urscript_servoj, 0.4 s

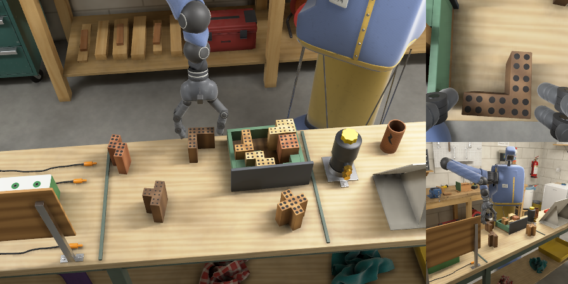R joints 124 54 -128 124 -55 -1 -144, 710 -267 86, 30 18 -94, 51 -86 0, 94, tips 0 -58 177, 15 58 178, -15 58 178. Torso joints 615. Base. Camera 1534 279 1258, -53 -33 -78, -49 87 -3
servoj([2.1639, 0.9377, -2.2256, 2.1700, -0.9619, -0.0248, -2.5063])
rq_move(97)
set_thumb([0.000, -0.058, 0.177])
set_index([0.015, 0.058, 0.178])
set_middle([-0.015, 0.058, 0.178])
set_torso([0.615])
set_base([0.000, 0.000, 0.0000])

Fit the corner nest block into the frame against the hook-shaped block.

servoj([2.1289, 0.9457, -2.1973, 2.1670, -0.9764, -0.0396, -2.5126])
rq_move(105)
set_thumb([0.000, -0.057, 0.177])
set_index([0.015, 0.054, 0.178])
set_middle([-0.015, 0.054, 0.178])
set_base([0.000, 0.000, 0.0002])
